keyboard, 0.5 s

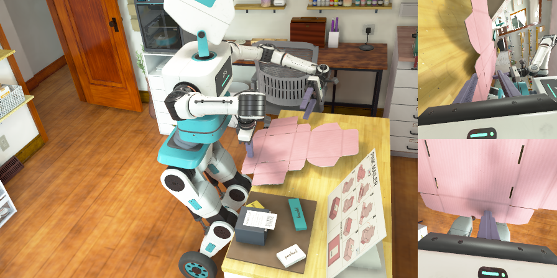R 64 1061 1384, 5 99 13, -31 14 -94, 0. L 329 983 1562, -48 32 -81, -25 -94 -22, 60. Base. Camera 1846, -6 57 82, 99 11 0

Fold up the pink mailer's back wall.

R> f9 w1 L> d14 f9 s5 k16 e10 l7
